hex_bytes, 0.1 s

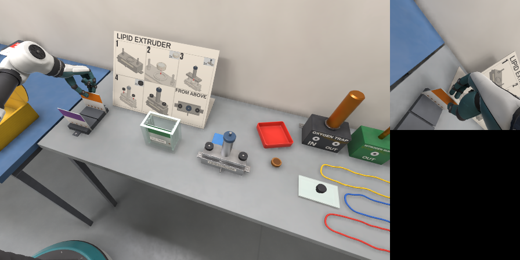R -409 533 615, 26 96 -13, 31 5 95, 16, tips 15 31 124, 24 63 125, 6 62 125, -10 40 66, -22 39 60. Base. Camera 637, 2 78 63, 100 -2 0

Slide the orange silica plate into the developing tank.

800800800800800800D5A800800800800800800800800800800800800800800800800800800
